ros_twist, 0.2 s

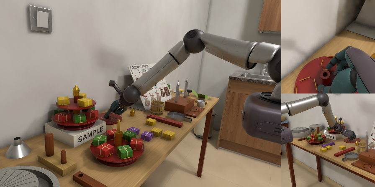R 773 -3 31, 59 26 -77, 39 -92 0, 25, tips 15 19 125, 15 74 126, 6 44 74, -10 40 66, -21 39 59. Base. Camera 136 725 395, 50 -83 -25, -84 -53 7

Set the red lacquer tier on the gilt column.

twist: {linear: {x: 0.000, y: 0.000, z: 0.000}, angular: {x: 0.00, y: 0.00, z: 0.00}}
gripper: {position: 0.016}
thumb: {thumb_x: 0.000, thumb_y: 0.030, thumb_z: 0.000}
index: {index_x: 0.000, index_y: -0.031, index_z: 0.000}
middle: {middle_x: 0.000, middle_y: 0.000, middle_z: 0.000}
ring: {ring_x: 0.000, ring_y: 0.000, ring_z: 0.000}
little: {little_x: 0.000, little_y: 0.000, little_z: 0.000}
cmd_vel: {linear: {x: 0.000, y: 0.000}, angular: {z: 0.00}}
